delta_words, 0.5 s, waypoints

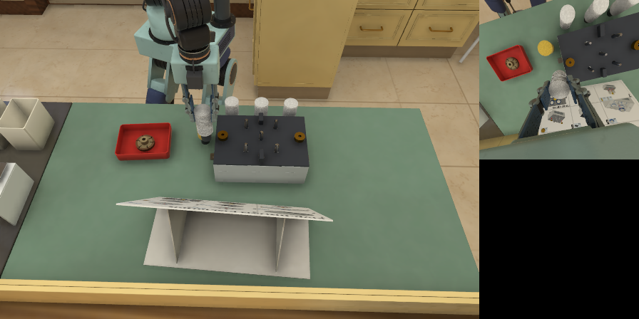R -94 630 562, -1 100 -1, 100 1 -1, 39. Camera 858, 0 83 56, 100 0 0

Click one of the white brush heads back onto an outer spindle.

R right 102 up 14 near 20 tipaway 0 close 12
